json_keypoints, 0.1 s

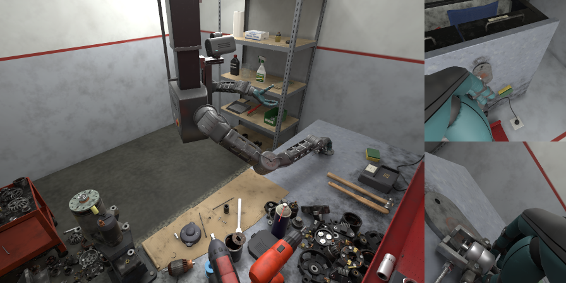R 768 -297 936, 49 -8 -87, 76 53 37, 19, tips 15 31 125, 21 66 125, 4 63 125, -12 61 122. L 571 36 1209, 74 -58 34, -27 21 94, 96, tips 15 12 123, 21 -106 124, 4 -106 125, -13 -107 122. Base. Camera -241 -1127 1768, 26 79 -56, 95 -32 -2
{"right": {"points": [709.7, -286.7, 1040.4, 753.3, -307.0, 928.8, 782.7, -286.4, 943.2], "thumb": [15.4, 30.8, 124.6], "index": [20.8, 66.3, 125.4], "middle": [4.1, 62.6, 125.5], "ring": [-12.5, 60.6, 122.0]}, "left": {"points": [482.8, 105.4, 1167.7, 555.4, 48.0, 1263.5, 586.7, 23.0, 1154.6], "thumb": [15.0, 12.0, 123.1], "index": [21.1, -105.6, 124.2], "middle": [4.0, -106.2, 125.3], "ring": [-12.6, -106.9, 121.5]}, "base": [0.0, 0.0, 0.000]}

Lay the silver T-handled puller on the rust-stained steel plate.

{"right": {"points": [709.6, -286.6, 1040.3, 755.2, -305.6, 929.7, 780.5, -287.8, 942.1], "thumb": [15.4, 35.8, 124.6], "index": [20.8, 68.6, 125.3], "middle": [4.1, 57.6, 125.5], "ring": [-12.5, 54.6, 122.0]}, "left": {"points": [482.7, 105.4, 1167.7, 555.4, 47.9, 1263.5, 586.7, 23.0, 1154.6]}, "base": [0.2, 0.1, 0.000]}
